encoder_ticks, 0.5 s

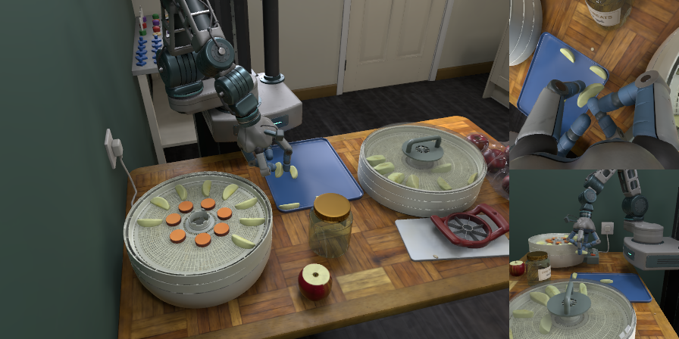R joints 82 -95 13 132 -17 23 132, 383 3 125, 11 31 -95, -33 -89 -32, 12, tips 0 -34 162, 21 0 125, 0 -3 148, -21 0 125. Torso joints 585. Base. Camera 1193 -274 772, -77 21 -60, 31 95 -5
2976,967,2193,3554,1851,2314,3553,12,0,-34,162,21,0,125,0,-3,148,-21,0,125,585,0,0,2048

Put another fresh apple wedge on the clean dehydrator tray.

2975,1165,2194,3399,1824,2521,3522,0,0,-32,161,20,0,124,0,-7,145,-20,0,124,585,0,0,2048
